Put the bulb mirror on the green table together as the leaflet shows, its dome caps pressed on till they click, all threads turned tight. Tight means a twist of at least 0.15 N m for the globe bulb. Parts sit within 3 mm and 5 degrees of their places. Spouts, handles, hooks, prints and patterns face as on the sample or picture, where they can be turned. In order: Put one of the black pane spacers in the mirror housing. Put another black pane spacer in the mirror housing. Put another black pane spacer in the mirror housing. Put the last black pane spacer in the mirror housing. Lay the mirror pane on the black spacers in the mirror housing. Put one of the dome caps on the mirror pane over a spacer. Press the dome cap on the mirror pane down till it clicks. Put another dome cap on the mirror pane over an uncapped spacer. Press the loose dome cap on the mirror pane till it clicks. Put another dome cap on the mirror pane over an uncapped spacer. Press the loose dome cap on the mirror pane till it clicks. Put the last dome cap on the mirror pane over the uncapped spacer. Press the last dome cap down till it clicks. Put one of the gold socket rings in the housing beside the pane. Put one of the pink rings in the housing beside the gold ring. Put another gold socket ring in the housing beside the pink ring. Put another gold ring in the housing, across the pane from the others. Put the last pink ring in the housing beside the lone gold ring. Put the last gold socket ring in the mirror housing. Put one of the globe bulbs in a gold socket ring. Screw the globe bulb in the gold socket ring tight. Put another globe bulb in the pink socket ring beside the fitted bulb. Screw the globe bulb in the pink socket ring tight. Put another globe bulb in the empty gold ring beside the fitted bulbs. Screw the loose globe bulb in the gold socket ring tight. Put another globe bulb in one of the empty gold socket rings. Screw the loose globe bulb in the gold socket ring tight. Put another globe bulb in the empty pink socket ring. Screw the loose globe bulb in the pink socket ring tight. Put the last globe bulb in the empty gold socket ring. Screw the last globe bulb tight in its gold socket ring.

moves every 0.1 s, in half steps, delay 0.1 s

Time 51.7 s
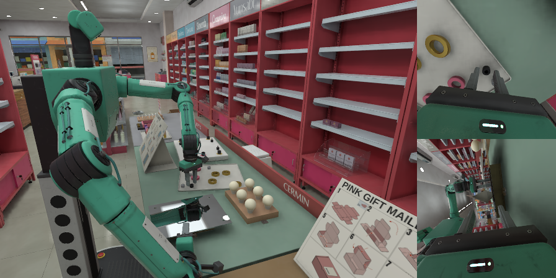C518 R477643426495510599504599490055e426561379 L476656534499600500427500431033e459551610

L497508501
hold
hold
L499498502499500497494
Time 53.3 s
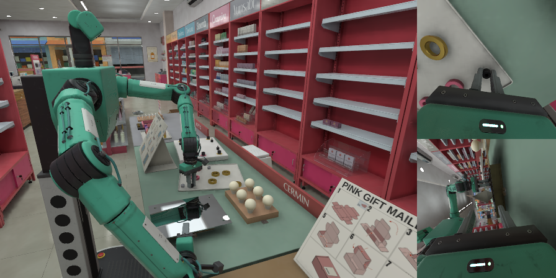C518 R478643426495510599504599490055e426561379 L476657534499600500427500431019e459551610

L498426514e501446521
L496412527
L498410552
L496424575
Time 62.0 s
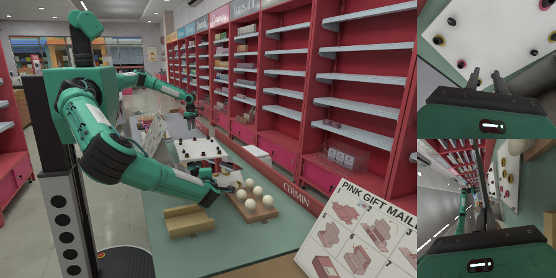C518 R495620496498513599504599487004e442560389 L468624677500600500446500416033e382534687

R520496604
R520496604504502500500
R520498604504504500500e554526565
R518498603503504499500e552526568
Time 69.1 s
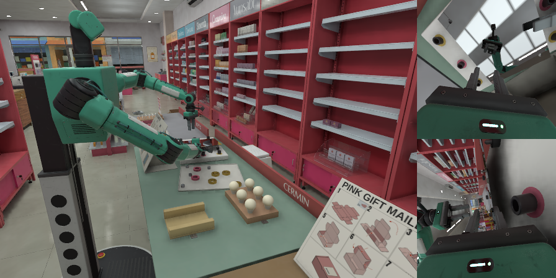C518 R480639641505516599504599483043e454597502 L468624677500600500446500416033e382534687

R497496496500500500510
hold
R499496497500500500510
hold
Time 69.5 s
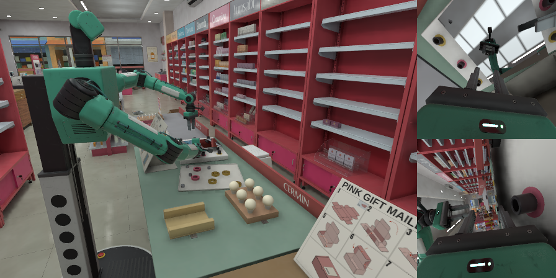C518 R480639642505516599504599483064e454597503 L468624677500600500446500416033e382534687

R497496496
hold
hold
R497496496500500500505
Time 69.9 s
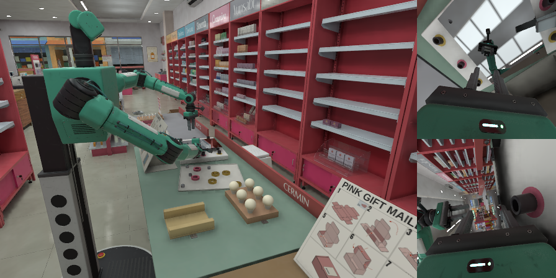C518 R480639641505516599504599483064e454597503 L468624677500600500446500416033e382534687

hold
R499496497500500500505
hold
hold
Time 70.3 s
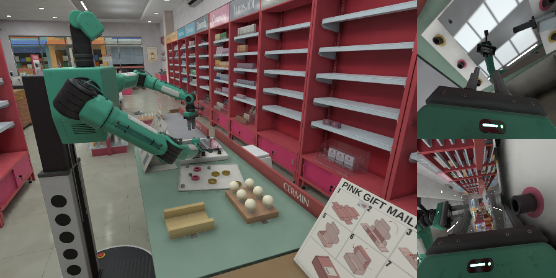C518 R480639641505517598504599483075e454597503 L468624677500600500446500416033e382534687

hold
R498496495
R498496486
R498496477
R498496472
R498498471
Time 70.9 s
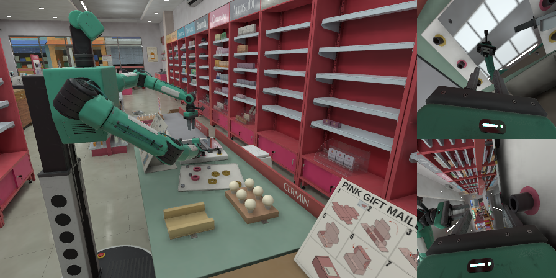C518 R480639638505517598504599483074e455598498 L468624677500600500446500416033e382534687

R498498472
R498498472
R497498474
R498498475
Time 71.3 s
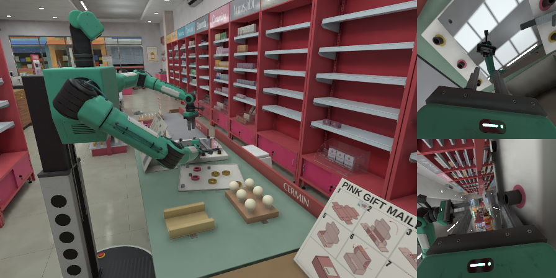C518 R480639633505517598504598483074e456599492 L468624677500600500446500416033e382534687

R498498486
hold
hold
hold
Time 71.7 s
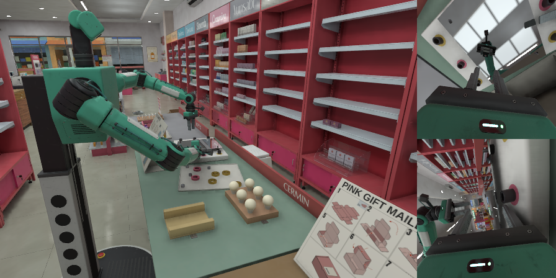C518 R480639631505517598504599483074e457599490 L468624677500600500446500416033e382534687

hold
hold
R500498496
hold
hold
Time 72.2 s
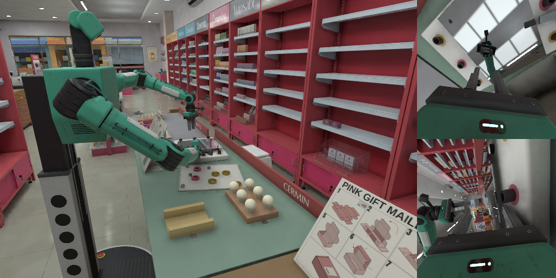C518 R480639631505517598504599483074e457599490 L468624677500600500446500416033e382534687

hold
R499480488
R498462477
R498450466
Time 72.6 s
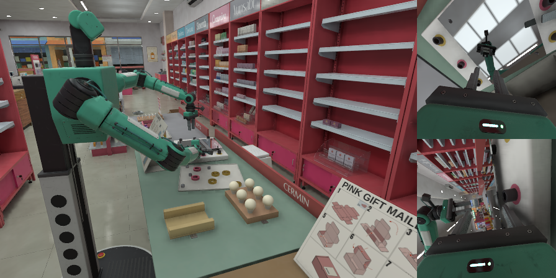C518 R480635628505517598504599483074e459598487 L468624677500600500446500416033e382534687

R499446460
R500450447
R501462432
R503472413
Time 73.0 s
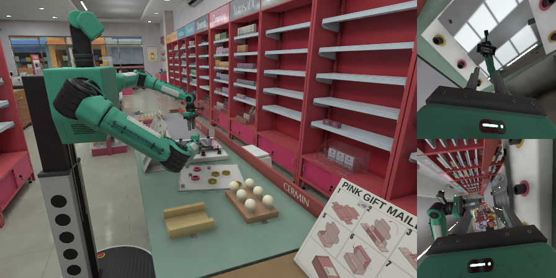C518 R480625617506517598504598483074e464594473 L468624677500600500446500416033e382534687

R504480398
R505484390
R505486390
R505488390
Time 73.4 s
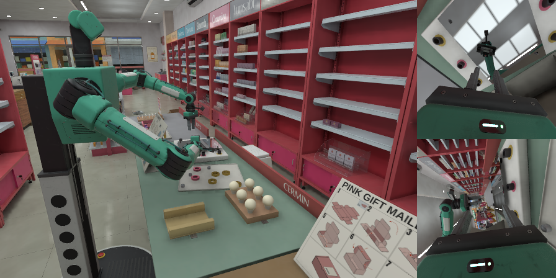C518 R482622591506517598503598483074e465591450 L468624677500600500446500416033e382534687

R504488392
R503486391
R501486390 L498498495500502500500
R498488391 L497500479500506500500
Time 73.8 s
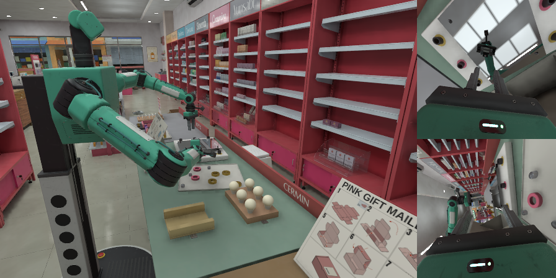C518 R483620571506517598503598483074e462585428 L468624677500600500446500416033e382534687

R498490391 L496502456500512500500e515494496
R496492390 L496504428500520500500e525490494
R495492389e464458417 L497506408502528501500
R490492389e460456420 L496510396502532501500
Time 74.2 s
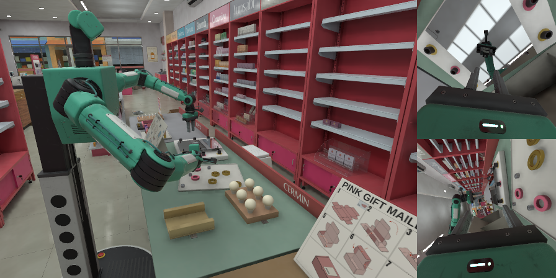C518 R482618547506517598503598483074e454577408 L468625663499600500434500425033e386532686

R487492390e456456424 L494512391500532500500
R487494392e452456429 L495512389498532499500
R487494392e447456433 L494510391498532499500
R485494391e444454436 L494510391500532500500
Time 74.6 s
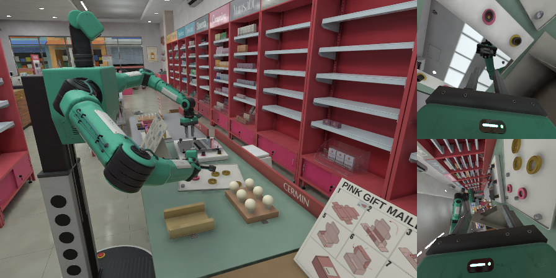C518 R480616523506517598503599483074e443567392 L467628640500600500418500443033e396532683

R485496391e445454443 L495510392500534500500
R485496391e442456449 L495512392500534500500
R485494391e442460455 L495514394500534500500
R485496391e444460460 L497520399498534499500
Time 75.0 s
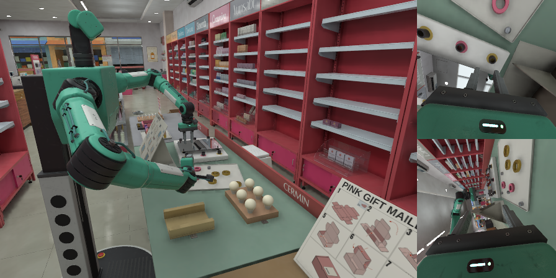C518 R477616496506516598503599483074e429557379 L467632613500600501405500469033e411533676

R484496393e444460465 L497528408498534499500
R486494394e446464470 L495538425500528500500
R485494396e448462474 L496544443500520500500
R483494399 L496554456
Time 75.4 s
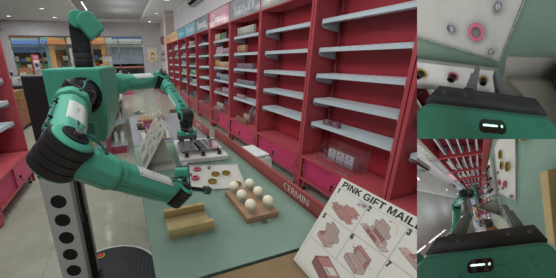C518 R474615475506516599503599484074e416548372 L466639599499600501401499486033e424538667

R486494407 L497560468
R489496429 L497556483
R492496452 L498542495
R496498476 L499522502
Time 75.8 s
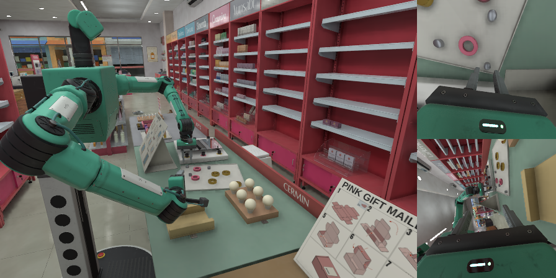C518 R472614459506516599503599484074e409543369 L466651594499600501401500487033e429545663

R496498494 L497508501
hold
hold
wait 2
R497498505 L498498504
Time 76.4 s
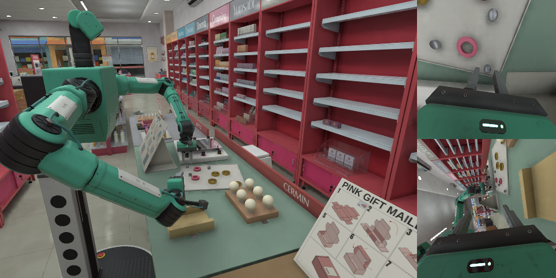C518 R472614457505516599503599484074e408543369 L466652594500600501401500487033e430546662

R498498508
L498498504
hold
hold
L496510500
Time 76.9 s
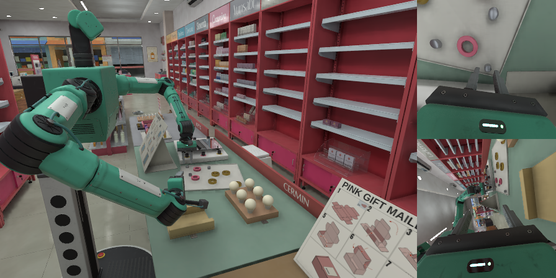C518 R472614458505516599503599484074e409543369 L466652594500600501401500487033e429546663

L493522497
L495528497
L496524500
L497514501
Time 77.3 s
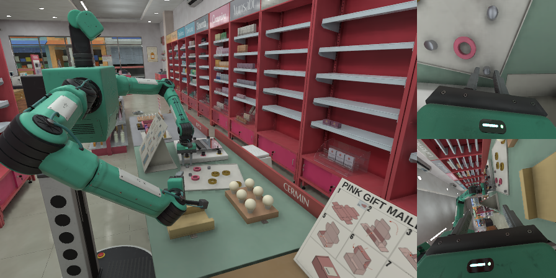C518 R472614458505516599503599484074e409543369 L466657594499600501401500487033e430550661

hold
hold
L496498503500500500467
hold
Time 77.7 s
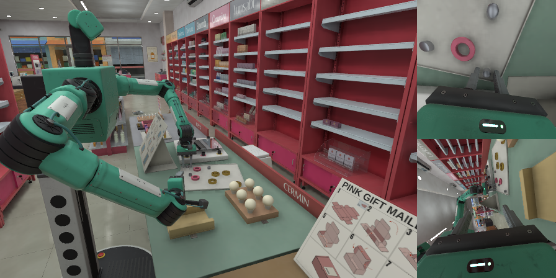C518 R472614458505516599503599484074e409543369 L466658594500600501401500487031e430550661

hold
hold
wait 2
L497478501
L498454504
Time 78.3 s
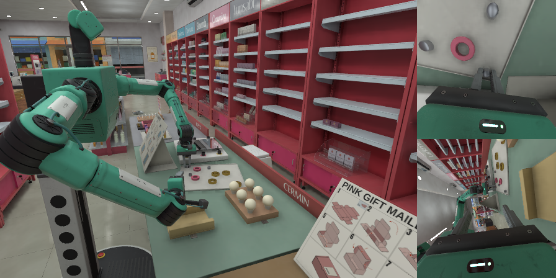C518 R472614458505516599503599484074e409543369 L465656594499600501401499487019e430549662

L503428512
L507412523e480444524
L515412544
L524424566
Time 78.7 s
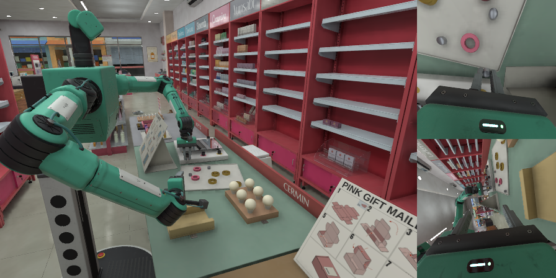C518 R472614458505516599503599484074e409543369 L467641598500600500401500487019e424538667

L531446585
L536468597
L539486600
L540496603e473496516
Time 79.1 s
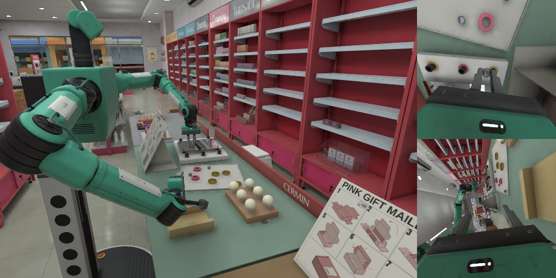C518 R472614458505516599503599484074e409543369 L474631616499600500401499487019e414534675

L540502603e481498511
L541500601e485502508
L540500603e494504504
L540502603
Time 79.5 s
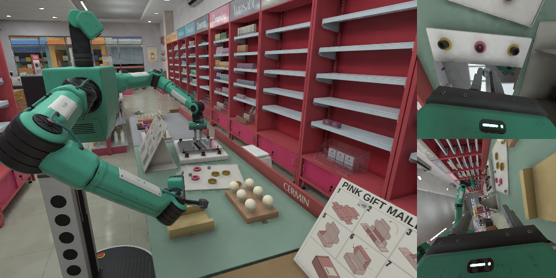C518 R472614458505516599503599484074e409543369 L483632639499600500401499487019e410534677

L541500601
L538500602
L538500602
L541502601e522512486
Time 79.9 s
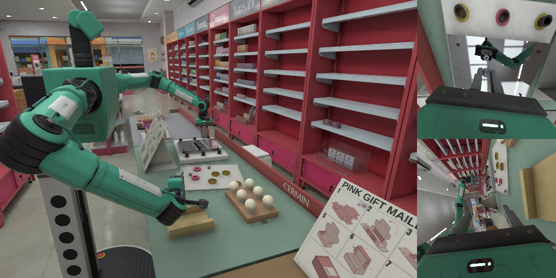C518 R472614458505516599503599484074e409543369 L493632664499600500401499487019e410537677

L542504599e534518480
L539510596e538526476
L531520581e541532473
L525526565
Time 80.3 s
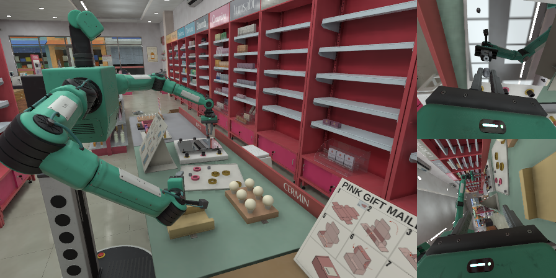C518 R472614459505516599503599484074e409543369 L502635684499600500401499487019e417542672

L514534540
L507534519
L501522507
hold
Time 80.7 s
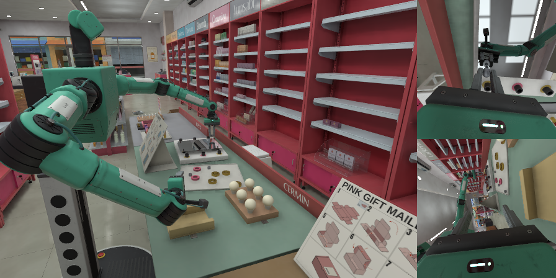C518 R472614459505516599503599484074e409543369 L504641690499600500401499487019e422548668

hold
hold
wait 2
L499498497
hold
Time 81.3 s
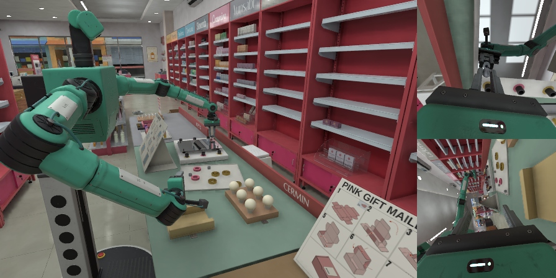C518 R472614458505516599503599484074e409543369 L504641690500600500401500487019e422548668

hold
hold
L494504499
L492510498
L494516499
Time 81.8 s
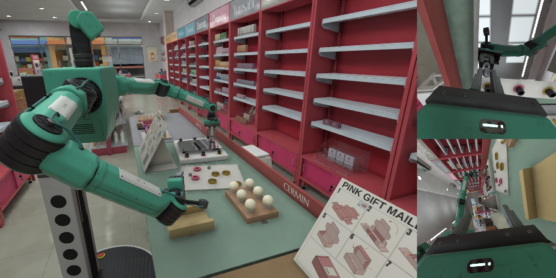C518 R472614458505516599503599484074e409543369 L504643690499600500401500487019e421549669

L496518500
L498512499
L498504499
hold
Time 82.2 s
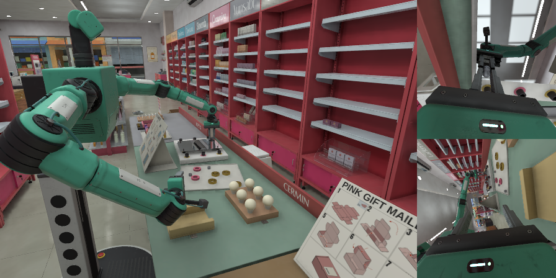C518 R472614458505516599503599484074e409543369 L503645690500600501401500487019e422550668

hold
L498496499500500500510
L498488499500500500507
L497480501
L496480500
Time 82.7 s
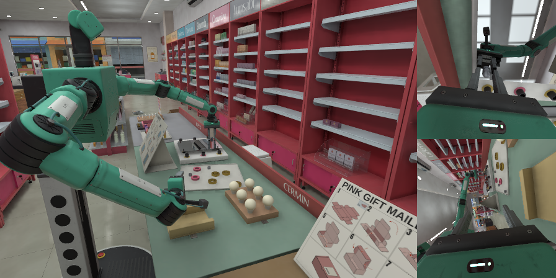C518 R472614459505516599503599484074e409543369 L504643690499600501401500487026e421549669

L496486498
hold
hold
L497500501500500500474
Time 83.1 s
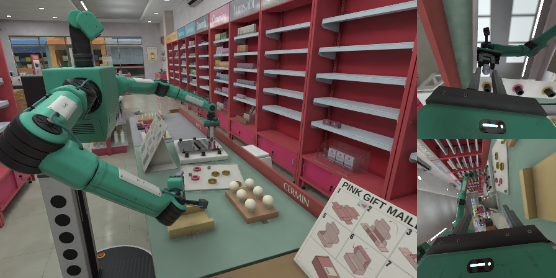C518 R472614458505516599503599484074e409543369 L503641690500600501401500487026e421548669

hold
hold
hold
hold
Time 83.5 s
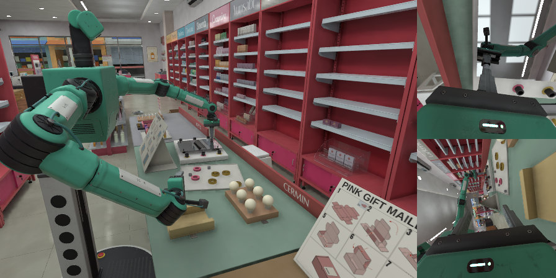C518 R472614458505516599503599484074e409543369 L503642690500600501401500487000e421548669

L498504499
L498508499
hold
hold
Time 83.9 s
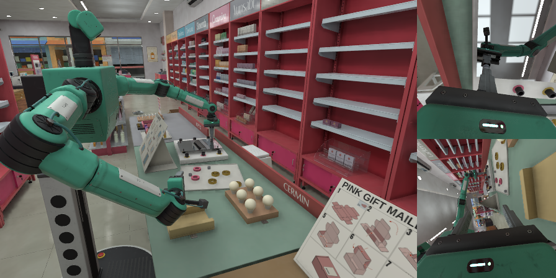C518 R472614458505516599503599484074e409543369 L503642690500600501401500487000e421549669

hold
L498512499
L498520499
L497528501e515514487
L497534501
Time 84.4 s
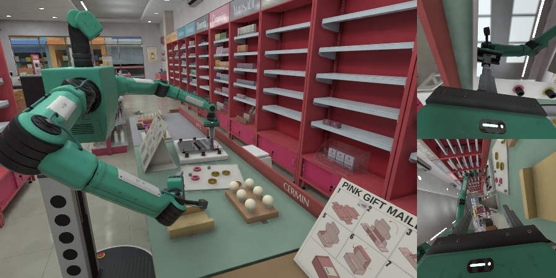C518 R471614458505516599503599484074e409543369 L503642690500600501401500486000e422549668

hold
hold
L497540501
L497548501
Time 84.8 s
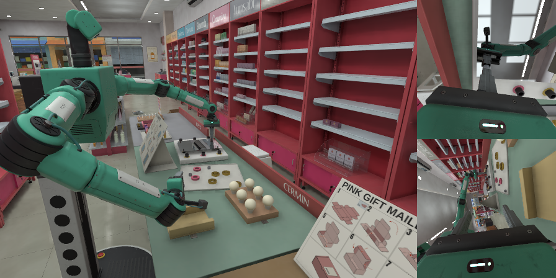C518 R471614458505516599503599484074e409543369 L503642690500600501401500486000e423549667

L497554501
L497560501
hold
hold
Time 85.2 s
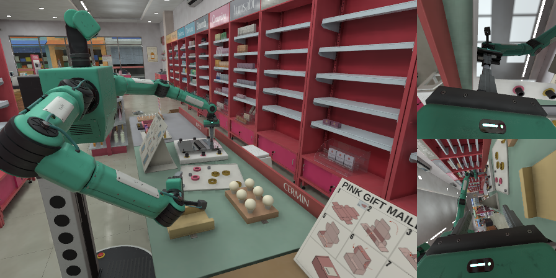C518 R471614458505516599504599484074e409543369 L503642690501600501401501486000e423550667

R507500508 L506510507499500502510
L506510507499500502505
hold
hold
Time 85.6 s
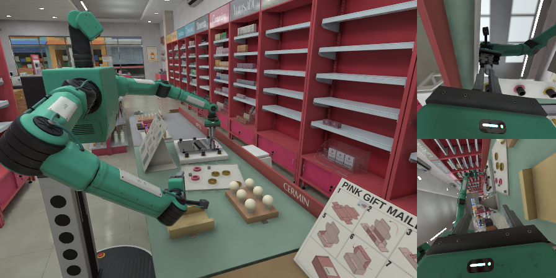C518 R472615459505516599503599484074e409543369 L504642691499600501401499486000e423550667

R496498500
L500498500
L500478500
L494456484499498497500
